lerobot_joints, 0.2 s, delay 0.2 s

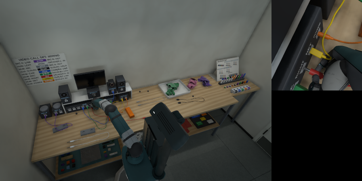R joints 71 61 62 32 127, 323 -713 33, 67 -47 -57, -66 -4 -75, 1, tips 17 35 106, 18 57 109, 6 45 63. Torso joints 575. Base. Camera 263 490 1282, -27 -70 -66, -94 33 3
{"j1.pos": 71.1, "j2.pos": 60.6, "j3.pos": 62.1, "j4.pos": 32.3, "j5.pos": 126.8, "grip.pos": 1, "thumb_x.pos": 16.8, "thumb_y.pos": 35.2, "thumb_z.pos": 105.6, "index_x.pos": 18.3, "index_y.pos": 57.2, "index_z.pos": 108.8, "middle_x.pos": 6.4, "middle_y.pos": 45.3, "middle_z.pos": 62.7, "t1.pos": 575.1, "forward.pos": 0.0, "left.pos": 0.0, "turn_left.pos": 0.0}

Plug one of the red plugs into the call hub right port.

{"j1.pos": 71.4, "j2.pos": 62.7, "j3.pos": 57.7, "j4.pos": 34.6, "j5.pos": 126.6, "grip.pos": 0, "thumb_x.pos": 19.6, "thumb_y.pos": 51.3, "thumb_z.pos": 97.0, "index_x.pos": 22.3, "index_y.pos": 40.0, "index_z.pos": 97.8, "middle_x.pos": 6.4, "middle_y.pos": 45.3, "middle_z.pos": 62.6, "t1.pos": 575.2, "forward.pos": 0.1, "left.pos": 0.0, "turn_left.pos": 0.0}
